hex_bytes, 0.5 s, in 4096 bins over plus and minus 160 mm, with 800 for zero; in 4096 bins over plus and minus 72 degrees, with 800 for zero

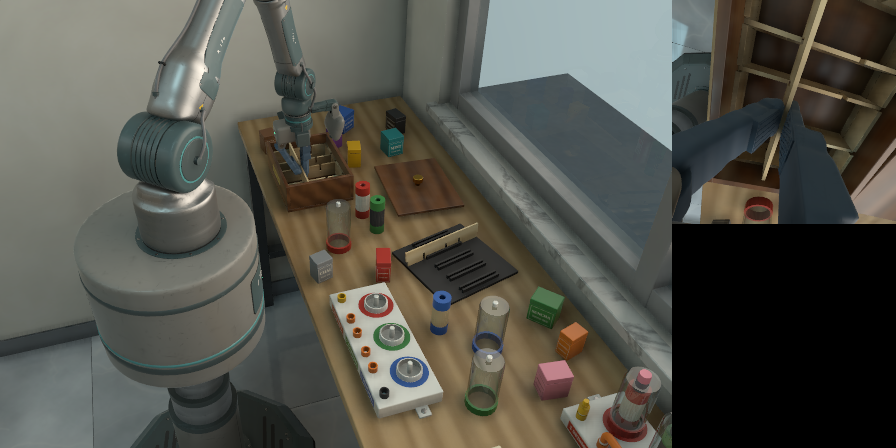R -100 941 1415, 2 100 2, 96 -2 29, 3. Base. Camera 1000, -1 62 79, 100 1 0

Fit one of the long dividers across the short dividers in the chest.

8027FF87F8027F0800FFF800800800
